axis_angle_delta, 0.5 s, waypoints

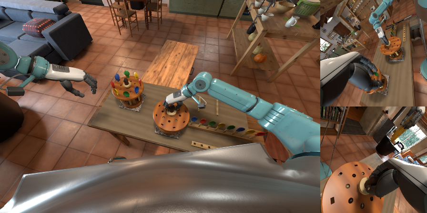R 384 -113 256, 0 -1 -100, 16 99 -1, 20, tips 15 29 124, 22 64 126, 4 63 125. L 407 249 425, 0 0 -100, -39 92 0, 28, tips 15 -25 125, 22 -68 126, 4 -68 125. Base. Camera 86 -9 782, 52 -7 -85, -13 -99 0

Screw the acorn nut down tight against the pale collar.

right position: 0.1 0.2 0.0; rotation: 0.01 0.00 -1.00 58.3; gripper: 0.5; thumb: 0.3 1.4 -0.4; index: -0.1 -0.8 -0.3; middle: 0.0 -0.4 -0.2
left position: 0.0 0.0 0.0; gripper: 2.8; thumb: 0.0 0.1 0.0; index: 0.0 0.1 0.0; middle: 0.0 0.0 0.0
